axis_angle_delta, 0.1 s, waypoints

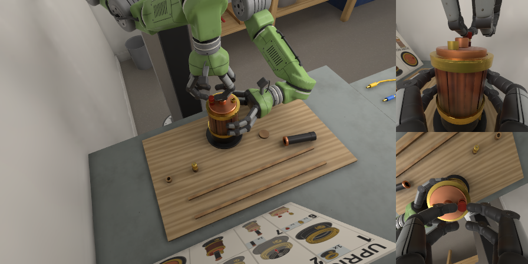R 468 -21 178, 0 0 -100, -47 -88 0, 14, tips 18 -14 131, 18 15 131, -18 13 131, -18 -13 130. L 490 -1 100, 0 -100 -4, -100 0 0, 79, tips 18 45 146, 18 -50 147, -18 -50 146, -18 45 146. Base. Camera 880 -155 620, -58 10 -81, 35 93 -13

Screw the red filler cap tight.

right position: 0.0 0.0 0.0; gripper: 1.7; thumb: 0.0 -0.3 0.0; index: 0.0 0.1 0.0; middle: 0.0 -0.5 0.0; ring: 0.0 0.4 0.0
left position: 0.0 0.0 0.0; gripper: 6.5; thumb: 0.0 -3.1 -0.6; index: 0.0 4.7 -1.0; middle: 0.0 4.9 -1.1; ring: 0.0 -4.7 -1.3
base: 0.0 0.0 0.0
